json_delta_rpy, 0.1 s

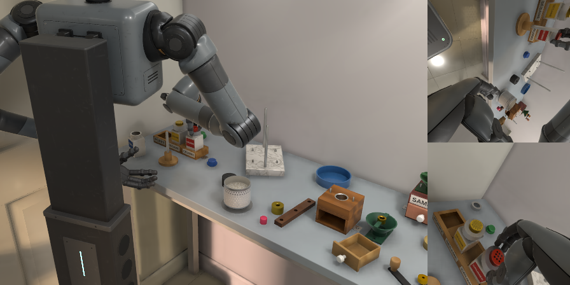R 460 -88 111, 0 0 -100, 100 2 0, 47, tips 16 13 123, 26 78 125, 6 76 125, -14 42 56. L 99 -67 143, 20 -91 35, -35 27 90, 96, tips 17 13 122, 29 -106 123, 6 -107 125, -18 -107 121. Base. Camera -967 -681 818, 84 30 -45, 34 -94 0

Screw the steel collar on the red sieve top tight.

{"right": {"position": {"x": 0.1, "y": 0.3, "z": 0.4}, "rotation": {"roll": 0.1, "pitch": 0.2, "yaw": 7.4}, "grip": 0.54, "thumb": {"thumb_x": 0.0, "thumb_y": -1.3, "thumb_z": 0.0}, "index": {"index_x": 0.1, "index_y": 1.7, "index_z": 0.0}, "middle": {"middle_x": 0.0, "middle_y": 1.9, "middle_z": 0.0}}}
